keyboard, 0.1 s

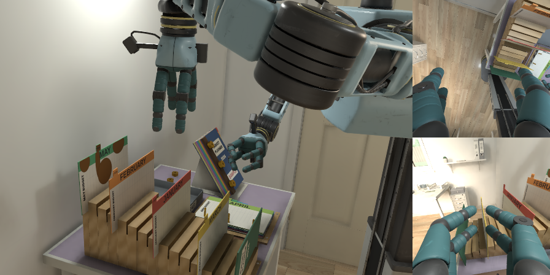R 115 418 1003, -41 15 -90, -90 8 43, 13, tips 19 -15 131, 19 15 131, -19 15 131, -19 -15 131. L -41 202 686, 0 100 0, 11 0 99, 112, tips 19 66 131, 19 -66 131, -19 -66 131, -19 66 131. Base. Camera 663, 2 33 94, 100 -6 0

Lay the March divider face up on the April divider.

R> a3 f10 s3 i1 q1 j1 x1
